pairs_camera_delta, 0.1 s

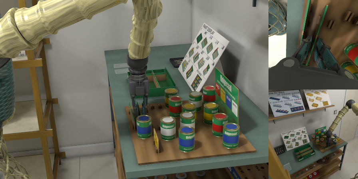R 24 94 1580, 6 93 37, 99 -9 9, 20. Base. Camera 1574, -5 -93 -37

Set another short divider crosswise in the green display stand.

position x=+0 y=+0 z=+0 grip=-20 | base forward=+0 left=+0 turn_left=+0.0
